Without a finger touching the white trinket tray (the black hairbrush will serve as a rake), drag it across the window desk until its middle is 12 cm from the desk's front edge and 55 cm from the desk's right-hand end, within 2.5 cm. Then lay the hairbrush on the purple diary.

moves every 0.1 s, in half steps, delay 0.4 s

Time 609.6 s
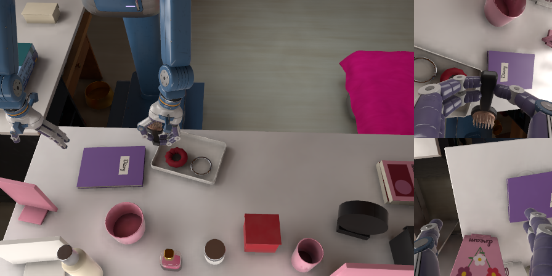C557 R368721392499600500600501493126t500425646i512574647m488574647e370615463 L456723391470593477405468494016t500523630i512491631m488491632e476607464

L471526506533444514500
L471524506532442511500
L471524506533444510500
L469524505533442510500
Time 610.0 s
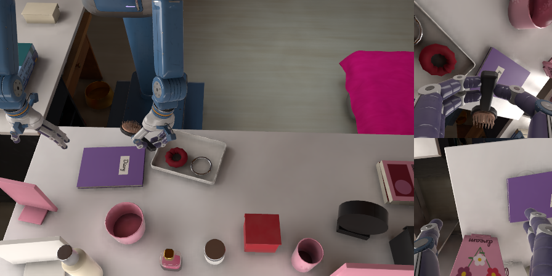C557 R368721392499600500600501493126t500425646i512574647m488574647e370615463 L449730391467593487425465444016t500523630i512491631m488491632e471614459

L469526505534444508500
L469526505534444508500
L471528506533446505500
L469536505527456504500
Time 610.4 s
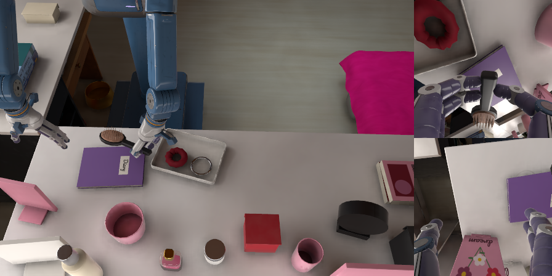C557 R368721392499600500600501493126t500425646i512574647m488574647e370615463 L444735392465593494453477415016t500523630i512491631m488491632e468619456

L469546505521466503500
L472548506513480502500
L479540506
L488520505
